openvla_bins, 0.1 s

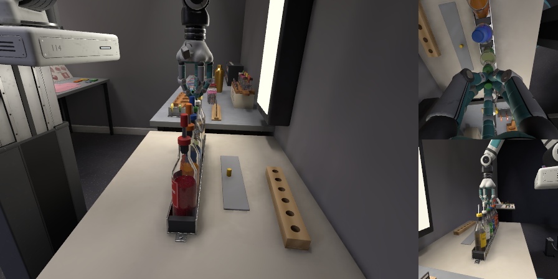R -47 -143 680, -4 92 39, -44 -37 82, 10, tips 0 -13 145, 13 -5 146, 8 10 145, -8 10 146, -12 -4 145. Base. Camera 401, 4 -92 -39

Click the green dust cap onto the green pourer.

128 130 129 128 128 128 0 128 128 128 128 128 128 128 128 128 128 128 128 128 128 128 128 128 128
